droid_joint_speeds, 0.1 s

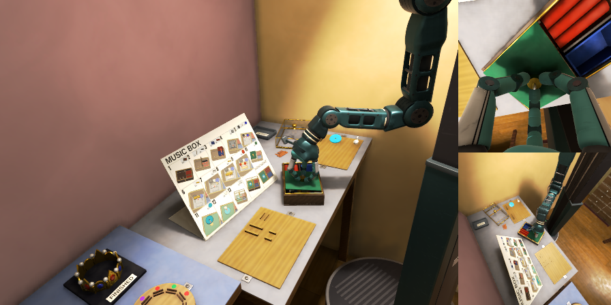R joints -54 -10 108 9 -56 160, 263 264 74, 9 1 -100, -34 -94 -4, 17, tips 0 -17 151, 14 8 151, -14 8 151. Torso joints 833. Base. Camera -433 956 734, 76 -44 -48, -54 -83 -10

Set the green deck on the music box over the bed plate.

[-0.02, 0.01, -0.09, -0.01, 0.09, 0.01, 0.99, 0.000, 0.000, 0.000, 0.000, 0.000, 0.000, 0.000, 0.000, 0.000, 0.000, 0.000, 0.000, 0.00]
